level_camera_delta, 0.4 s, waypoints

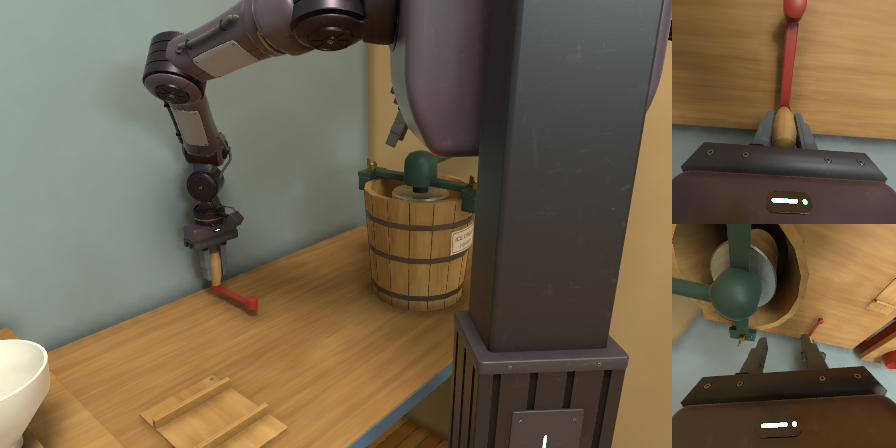R 117 203 1066, -36 92 18, -37 4 -93, 48. L -285 507 1102, -1 100 0, -69 0 -73, 27. Base. Camera 573, -1 34 94, 100 2 0

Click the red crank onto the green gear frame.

R448493502501513514500 L500500499500500499487 B500500500
